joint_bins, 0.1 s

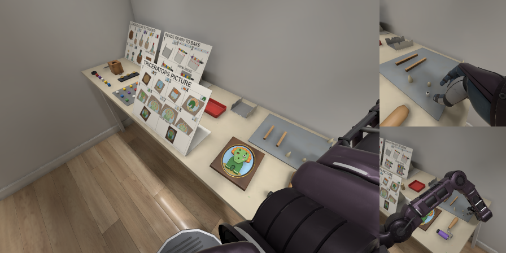R joints 150 70 88 91 -78 -74 -103, 117 -603 64, 46 28 -85, 52 -85 0, 13, tips 12 21 105, 13 57 106, 5 37 62, -8 34 55, -18 33 50. Torso joints 612. Base. Camera 120 -40 552, 60 -30 -74, -45 -89 0

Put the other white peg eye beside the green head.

128 128 131 129 129 131 126 42 128 128 128 128 128 128 128 128 128 128 128 128 128 128 128 128 128 128 128
